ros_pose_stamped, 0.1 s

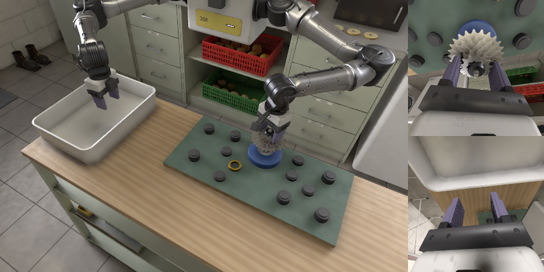R 602 -151 191, 0 0 -100, -100 -6 0, 55. L 416 377 140, 0 0 -100, -42 -91 0, 58. Base. Camera 1103 520 813, -60 -35 -72, -50 87 0
right_pose: {position: {x: 0.6021, y: -0.1509, z: 0.1914}, orientation: {x: 0.728, y: -0.686, z: 0.001, w: 0.000}}
right_gripper: {position: 0.0550}
left_pose: {position: {x: 0.4159, y: 0.3769, z: 0.1399}, orientation: {x: 0.977, y: -0.215, z: -0.002, w: 0.001}}
left_gripper: {position: 0.0582}
base: {forward: 0.0000, left: 0.0000, turn_left: 0.000}

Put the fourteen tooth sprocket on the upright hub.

right_pose: {position: {x: 0.6022, y: -0.1508, z: 0.1916}, orientation: {x: 0.728, y: -0.686, z: 0.001, w: 0.000}}
left_pose: {position: {x: 0.4159, y: 0.3769, z: 0.1400}, orientation: {x: 0.976, y: -0.216, z: -0.002, w: 0.001}}
left_gripper: {position: 0.0732}
base: {forward: 0.0001, left: 0.0000, turn_left: 0.000}
